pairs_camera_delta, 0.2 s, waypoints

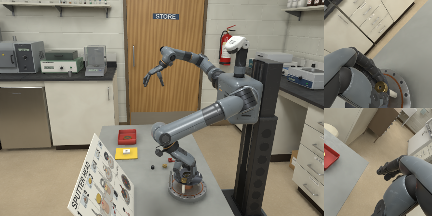R -54 -158 1656, -2 94 33, -99 1 -10, 96, tips 17 -13 122, 29 106 123, 6 107 125, -18 107 121. L 90 288 995, -3 94 34, -99 -7 8, 16, tips 18 -29 123, 25 -63 124, 6 -60 124, -14 -43 57. Base. Camera 681, 2 -95 -33

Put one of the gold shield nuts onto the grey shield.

R: position x=+0 y=+0 z=+0 rotation rx=-0.5 ry=+0.2 rz=-0.3 | L: position x=+0 y=+1 z=+1 rotation rx=-1.1 ry=+25.5 rz=+9.1 grip=-14 thumb thumb_x=+0 thumb_y=-10 thumb_z=-2 index index_x=+0 index_y=+6 index_z=-2 middle middle_x=+0 middle_y=+1 middle_z=+0 ring ring_x=+0 ring_y=+1 ring_z=+0 | base forward=+0 left=+0 turn_left=-0.1
